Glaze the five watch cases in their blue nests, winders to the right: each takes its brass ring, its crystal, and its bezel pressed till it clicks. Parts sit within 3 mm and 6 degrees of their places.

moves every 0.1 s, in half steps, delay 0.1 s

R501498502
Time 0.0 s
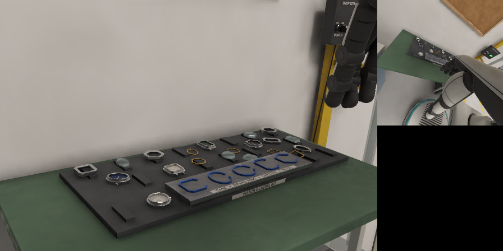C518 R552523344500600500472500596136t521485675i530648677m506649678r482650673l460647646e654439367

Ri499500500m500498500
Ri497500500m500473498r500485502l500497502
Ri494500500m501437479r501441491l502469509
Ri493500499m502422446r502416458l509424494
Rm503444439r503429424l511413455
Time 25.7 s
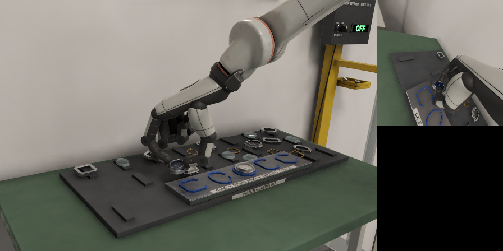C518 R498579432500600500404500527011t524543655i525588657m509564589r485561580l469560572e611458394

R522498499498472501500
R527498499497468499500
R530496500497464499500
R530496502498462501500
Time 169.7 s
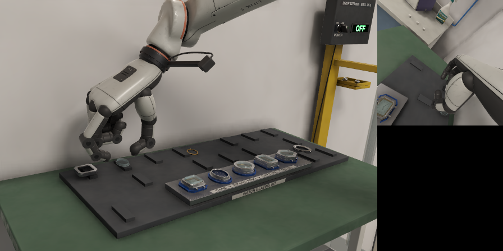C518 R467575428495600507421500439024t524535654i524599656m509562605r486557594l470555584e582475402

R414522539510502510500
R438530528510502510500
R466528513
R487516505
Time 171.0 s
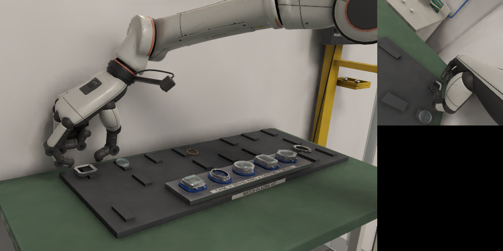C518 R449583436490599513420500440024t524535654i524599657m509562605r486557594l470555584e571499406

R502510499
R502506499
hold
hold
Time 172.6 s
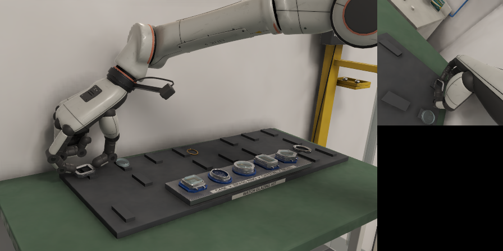C518 R449586437489599514420500440017t525541655i524595657m509562605r486557594l470555584e571500406

Rt500507496i501489495m500499495r500500496l500500497
Rt501513495i502486494l501501496
Rm500500495r500500496l501501496
Rt501509498i501491498m500500495r500500496l501501496
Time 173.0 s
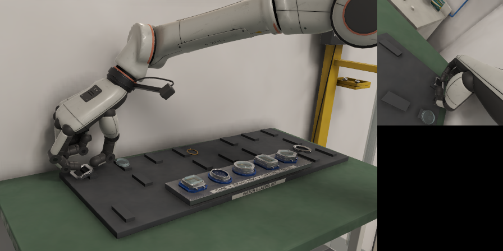C518 R449586437490599514420500440002t525549651i526584652m509561600r486557590l470556581e571500406

Rt501506499i501494499m500500496r500500496l501501497
Rt499491505i499504506m500501508r500500505l500499505
Rt499495505i499502506m500501509
Rt499499504i499501504l500499506
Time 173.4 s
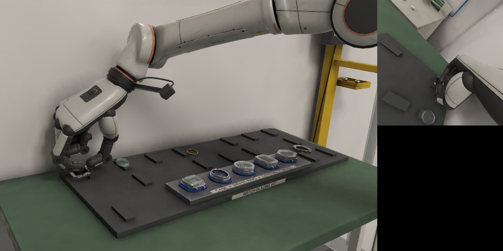C518 R449586437490599513420500440000t525551652i526581654m509561601r486556590l470556581e571500406

Rt499504502i500496501
Rt499499501i499502500
R502498499t500490502i499509500
R504492498t499482501i498515499
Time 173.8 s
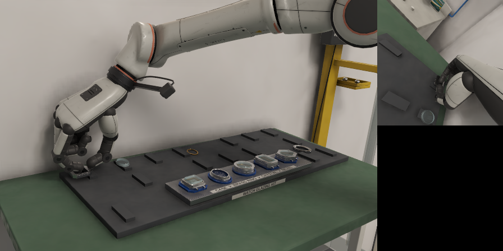C518 R449586437490599513420500440000t524552654i526582657m509562605r486557593l470555585e571500406

R504486498t499477502i498515499
R502478499t499488501
R502476499t500498499
R504480498
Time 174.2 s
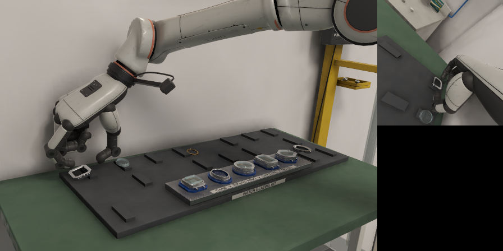C518 R449583437489599514420500440028t523531656i524598656m509562605r486557593l470555585e571499406

R504488498t500503499
hold
hold
hold
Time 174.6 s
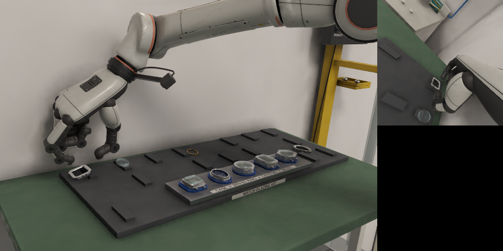C518 R449581437490599514420500440025t523534655i524599656m509562605r486557593l470555585e571498406

R504494498
R502490499500502500500
R502490499500510500500
R501496497500522500500
R500498496501538502500
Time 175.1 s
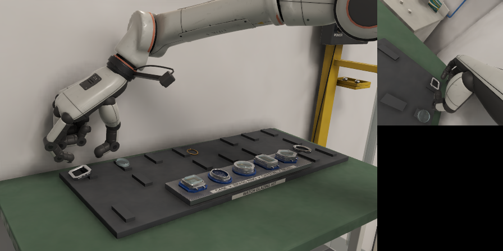C518 R449580437490599514418500443024t523535655i524599656m509562605r486557593l470555585e571497406

R499496494503552501500
R500494496503556501500
R500496496504550503500
R501496497505544502500
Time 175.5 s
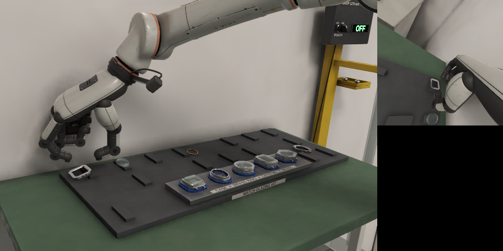C518 R449581436496599516403500474024t523535655i524599656m509562605r486557593l470555585e574486400

R499496494504542500500
R497494495504540500500
R498496496504540500500
R499496498504542500500
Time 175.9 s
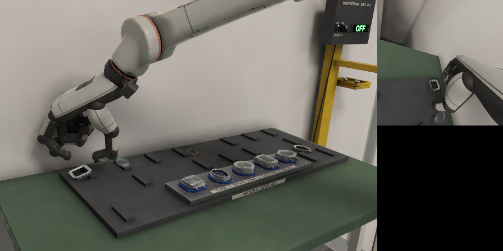C518 R449581436501599517400500507024t523535655i524599656m509562605r486557593l470555585e574482394

R498496496504542500500
R498498496504546498500
R498498496505556497500
R496496497505564497500
